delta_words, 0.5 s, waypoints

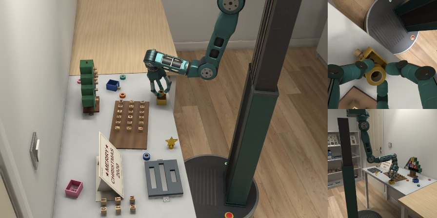R 43 1155 1509, 35 93 -8, 27 -18 -95, 26, tips 0 -24 152, 13 7 149, -21 12 152. Base. Camera 1228, 3 64 76, 100 -4 0

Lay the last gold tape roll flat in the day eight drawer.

R right 4 down 14 near 1 tipaway 0 close 15t500504499i500500500m504498498 B500500500
